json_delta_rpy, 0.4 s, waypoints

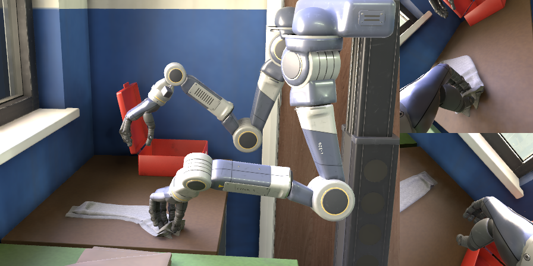R 529 -178 953, 0 0 -100, 99 13 0, 40, tips 15 19 124, 21 74 125, 4 75 125, -13 75 121, -27 77 109. L 399 139 822, 10 -15 -98, -56 80 -18, 3, tips 15 -31 125, 21 -50 125, 4 -49 126, -13 -47 122, -28 -49 109. Base. Camera 270 1365 1362, 4 -97 -24, -100 -5 0

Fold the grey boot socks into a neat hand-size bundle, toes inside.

{"right": {"position": {"x": -20.5, "y": -31.0, "z": 0.3}, "rotation": {"roll": 0.0, "pitch": 0.1, "yaw": -0.1}, "thumb": {"thumb_x": -0.1, "thumb_y": 0.1, "thumb_z": 0.0}, "index": {"index_x": -0.1, "index_y": 0.0, "index_z": -0.1}, "middle": {"middle_x": 0.0, "middle_y": 0.2, "middle_z": 0.1}, "ring": {"ring_x": 0.1, "ring_y": 0.2, "ring_z": -0.2}, "little": {"little_x": 0.1, "little_y": 0.0, "little_z": 0.0}}, "left": {"position": {"x": 19.5, "y": -28.6, "z": 44.5}, "rotation": {"roll": 2.1, "pitch": 1.6, "yaw": 4.6}, "grip": 0.00, "thumb": {"thumb_x": 2.1, "thumb_y": -20.7, "thumb_z": -6.0}, "index": {"index_x": -0.8, "index_y": 7.3, "index_z": -2.6}, "middle": {"middle_x": -0.1, "middle_y": 5.9, "middle_z": -2.9}, "ring": {"ring_x": 0.0, "ring_y": -0.3, "ring_z": 0.0}, "little": {"little_x": 0.1, "little_y": 0.0, "little_z": 0.0}}, "base": {"forward": 0.1, "left": 0.0, "turn_left": 0.0}}
